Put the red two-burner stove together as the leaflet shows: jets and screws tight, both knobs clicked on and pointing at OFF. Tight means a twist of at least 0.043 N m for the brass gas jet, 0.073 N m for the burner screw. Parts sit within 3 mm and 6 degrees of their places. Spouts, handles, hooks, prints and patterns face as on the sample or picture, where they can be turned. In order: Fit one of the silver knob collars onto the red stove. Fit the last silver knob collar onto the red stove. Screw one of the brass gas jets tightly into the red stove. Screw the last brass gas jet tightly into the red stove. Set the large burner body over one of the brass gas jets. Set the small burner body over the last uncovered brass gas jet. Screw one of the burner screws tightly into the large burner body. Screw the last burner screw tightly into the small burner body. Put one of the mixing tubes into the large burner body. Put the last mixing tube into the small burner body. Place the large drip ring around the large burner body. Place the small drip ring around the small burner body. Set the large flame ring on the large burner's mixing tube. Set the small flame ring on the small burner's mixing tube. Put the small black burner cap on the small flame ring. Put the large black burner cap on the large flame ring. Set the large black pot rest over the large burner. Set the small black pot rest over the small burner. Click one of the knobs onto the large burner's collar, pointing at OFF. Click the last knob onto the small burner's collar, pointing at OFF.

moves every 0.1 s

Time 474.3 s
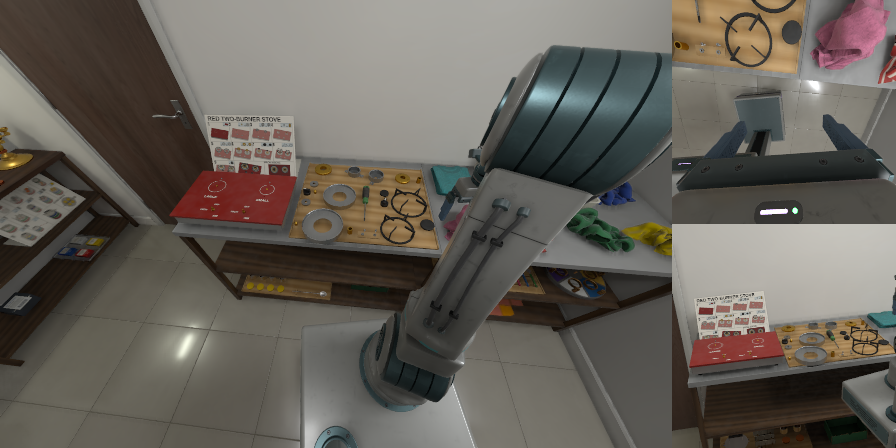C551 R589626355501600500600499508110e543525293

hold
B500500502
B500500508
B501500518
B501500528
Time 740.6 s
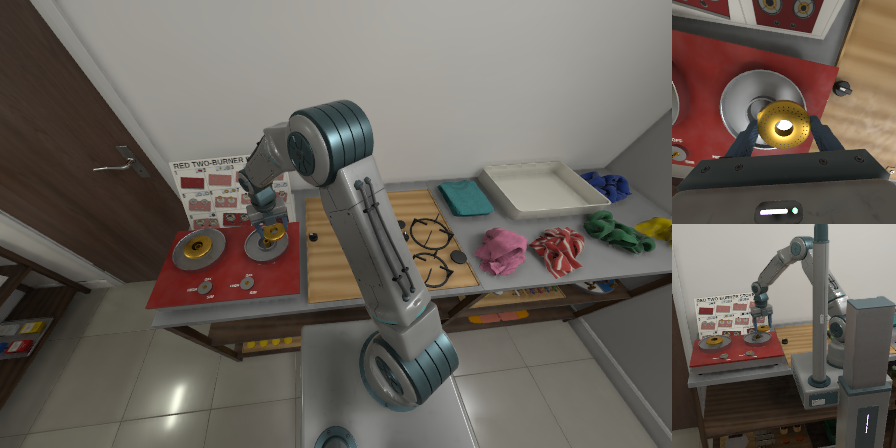C551 R442658366500600500592500539073e494545318

R471505487500496500500
R484510493500498500500
R494511497
R499510500
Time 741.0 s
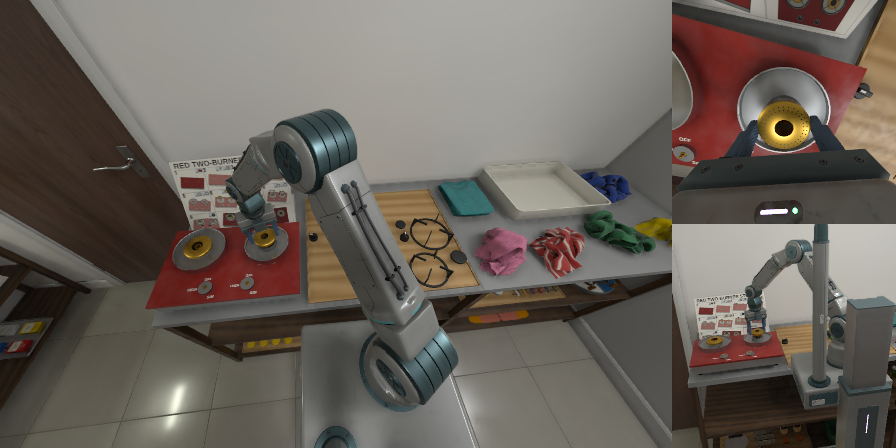C551 R436662363500600500591500542073e489548319

R501508500
R500505500
hold
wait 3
R500500500
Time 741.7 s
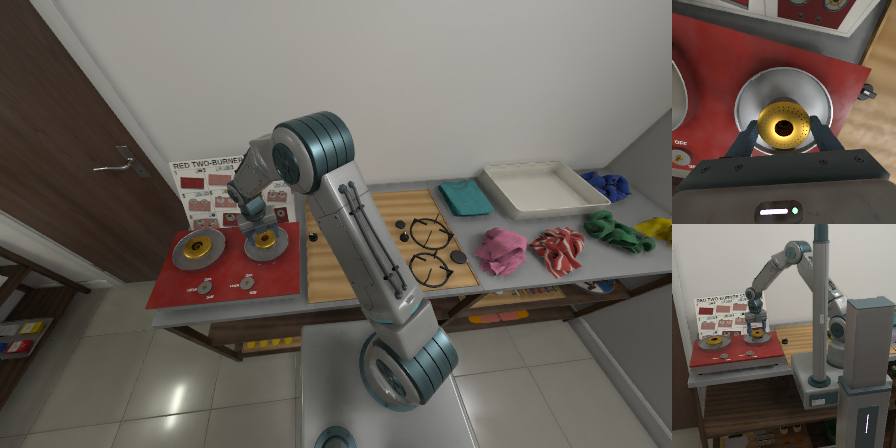C551 R436664363500600500591500542073e488549319

R500502500
R499504501
R500505501
R500506500501500501500
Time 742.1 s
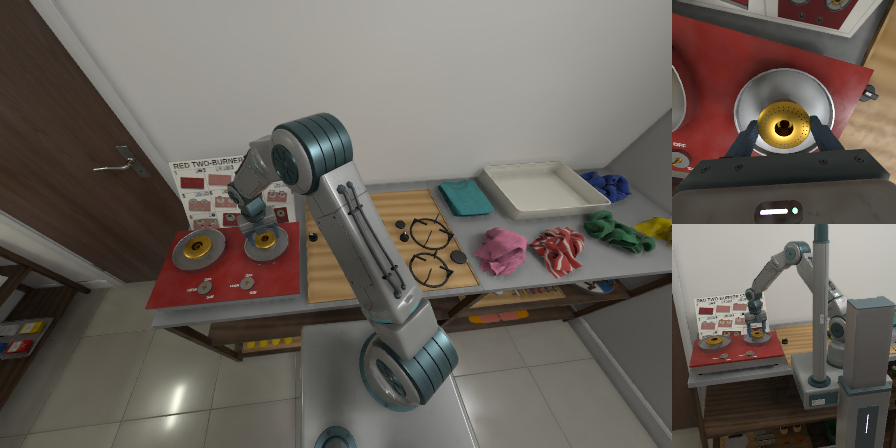C551 R435665363500600500591500542073e488550320

R501506499
R500504499
hold
R500501500
hold
R500499500
hold
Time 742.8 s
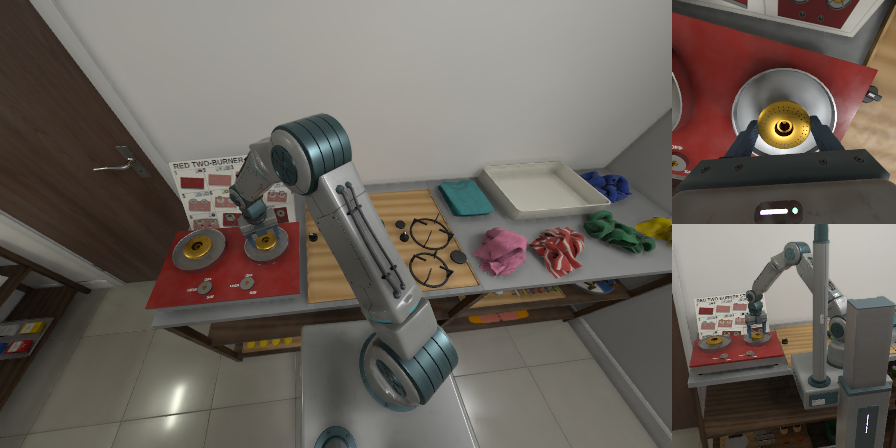C551 R435667363499600501591500542073e488550320

hold
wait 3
R500500500500500500519
hold
hold
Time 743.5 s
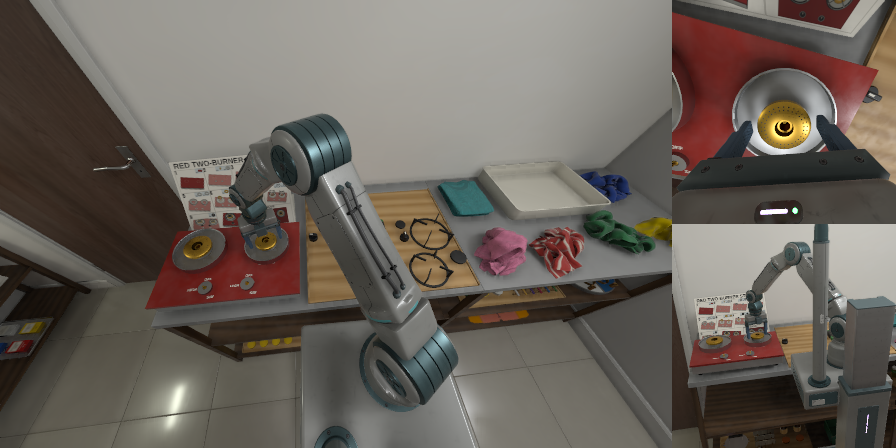C551 R435667363499600501591500542092e487550320

hold
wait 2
R501484500
R504470501500500500465
R521469506500504500500
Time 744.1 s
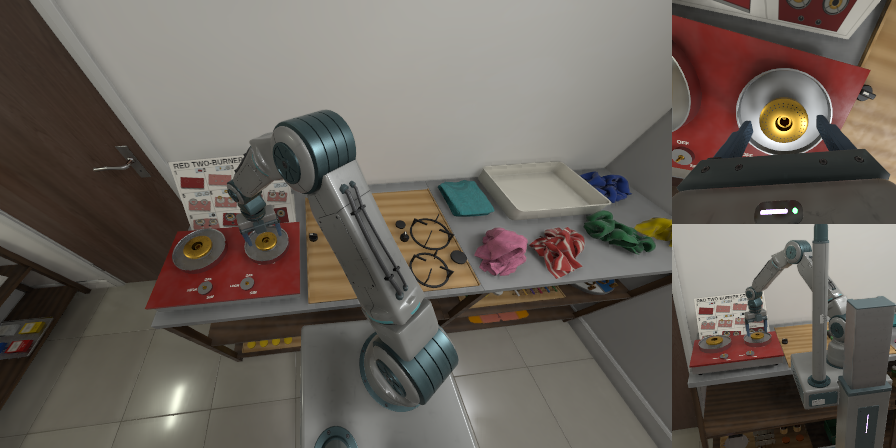C551 R436663363499600501591500542092e490548318

R541481511499509500500
R557494516499512500500
R563501517500513500500
R565505518500514499500
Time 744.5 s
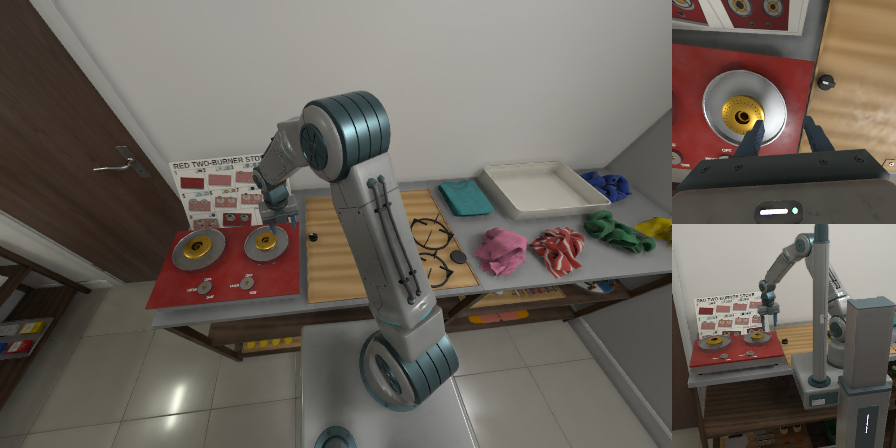C551 R453656368499600500595501530057e501541317

R565506519500514499500
R566507518500514500500
R566506518500514500500
R565505518500514500500
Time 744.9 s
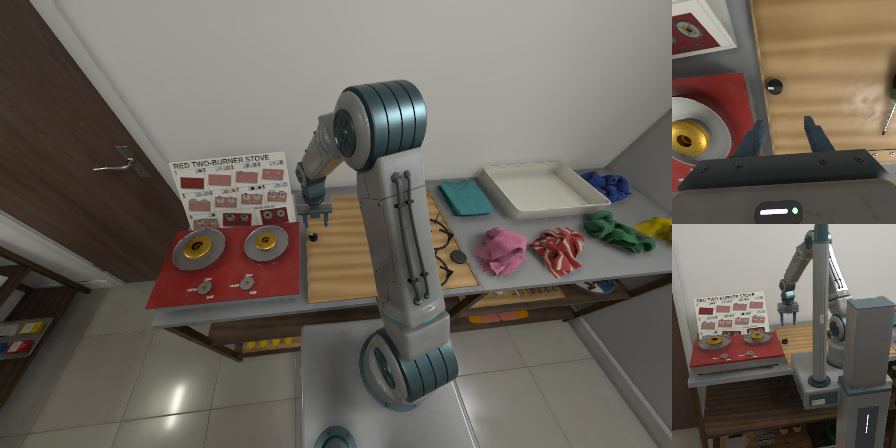C551 R480659375499600500599501510057e511539319

R565506518500514500500
R565506518500514500500
R565506518500514499500
R565506519500514499500
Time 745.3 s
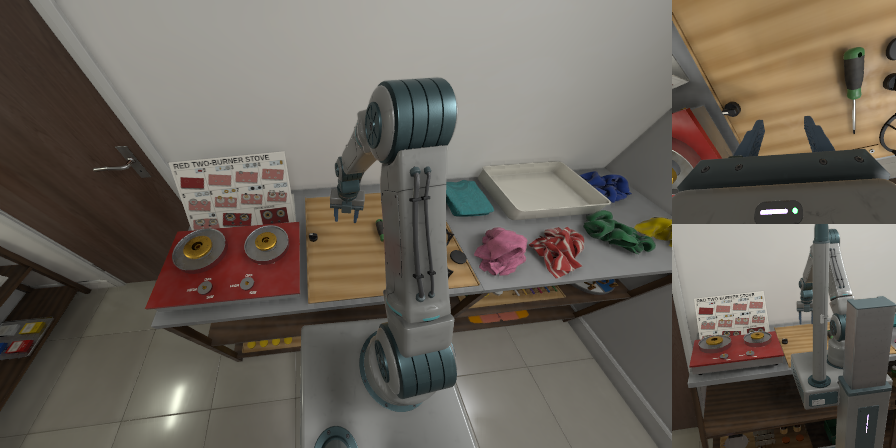C551 R510662383500600500599501488057e522539323

R565506519500514500500
R565506518500514500500
R565506518500513500500
R563506518500513500500
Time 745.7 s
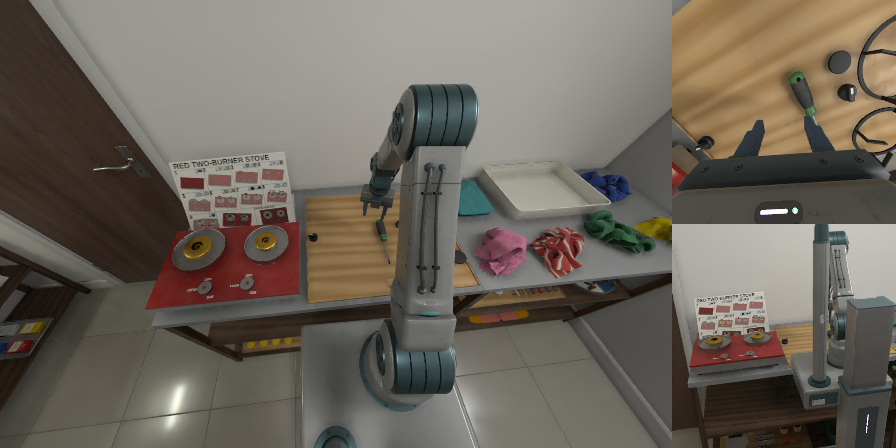C551 R533664390500600500596500471057e532543328

R562506517500513500500
R556506515500512499500
R547506513500510499500
R535510510500508500500
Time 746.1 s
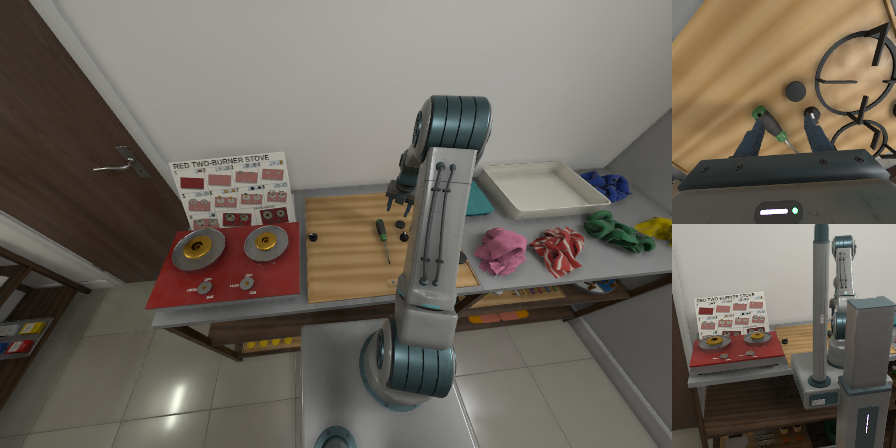C551 R560667397500600500588500453057e542549333

R524514507500505500500
R512514504500503500500
R504512502
R500510500
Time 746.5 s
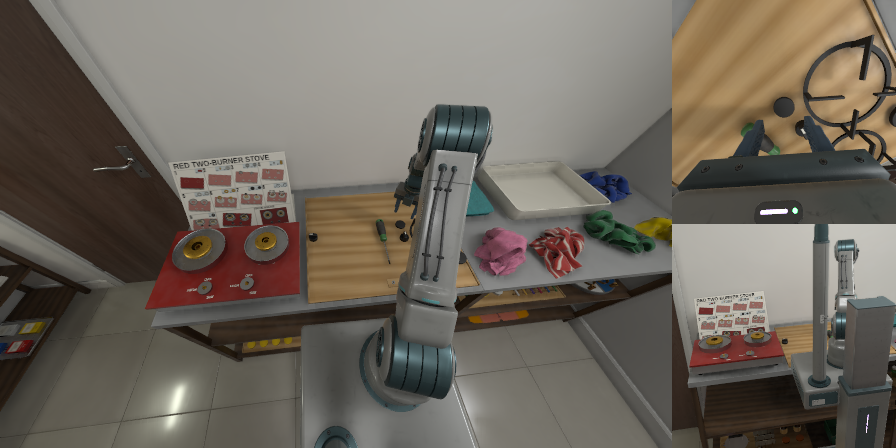C551 R566672398500600499586500449057e546554337

R500508500
R500505500
hold
hold
